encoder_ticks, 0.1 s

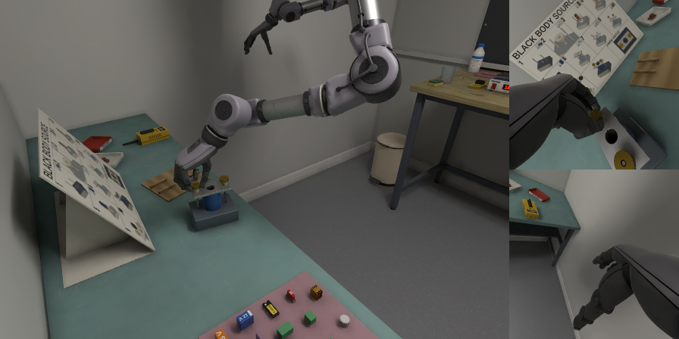R joints -30 67 126 29 -49 45, 402 -424 293, 0 0 -100, 100 0 0, 96, tips 15 -12 123, 26 105 124, 5 106 125, -16 106 122, -40 102 103. L joints -26 33 101 4 -44 45, 347 476 121, 0 0 -100, -91 -41 0, 16, tips 16 -30 124, 22 -61 125, 5 -62 125, -11 -40 65, -27 -38 59. Torso joints 781. Base. Camera 14 1092 564, 23 -83 -51, -97 -26 -2
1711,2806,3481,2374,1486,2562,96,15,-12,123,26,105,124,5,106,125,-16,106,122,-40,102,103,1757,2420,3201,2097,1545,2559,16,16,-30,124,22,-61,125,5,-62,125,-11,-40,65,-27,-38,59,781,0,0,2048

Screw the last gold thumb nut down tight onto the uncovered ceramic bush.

1716,2798,3482,2376,1480,2555,96,15,-12,123,26,105,124,5,106,125,-16,106,122,-40,102,103,1749,2442,3202,2146,1575,2498,0,20,-69,105,21,-44,117,5,-44,115,-11,-40,62,-27,-38,56,781,0,0,2048
